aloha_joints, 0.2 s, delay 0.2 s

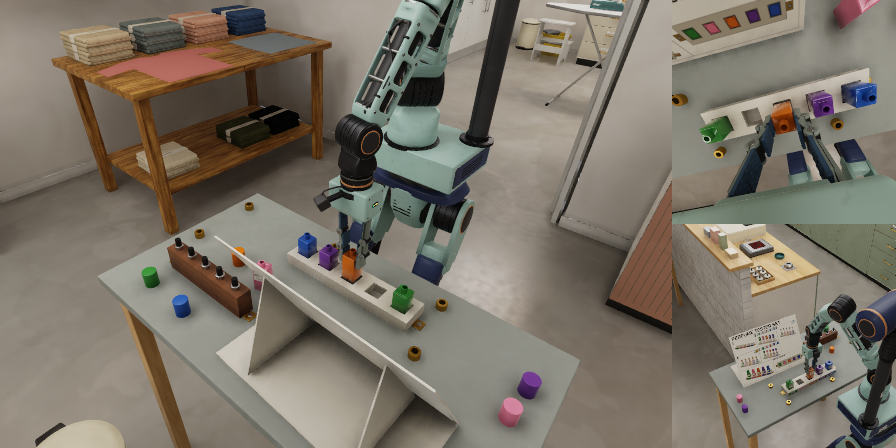R joints -43 30 -33 126 31 32 -13, 400 100 92, -1 0 -100, 1 -100 0, 32. Torso joints 404. Base. Camera 994 540 701, -63 -52 -58, -65 76 2
[-0.756, 0.532, -0.568, 2.195, 0.547, 0.560, -0.234, 0.23, 0.404, 0.000, 0.000, 0.000]

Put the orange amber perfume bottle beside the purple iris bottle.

[-0.748, 0.540, -0.561, 2.192, 0.554, 0.555, -0.239, 0.16, 0.404, 0.000, 0.000, 0.000]
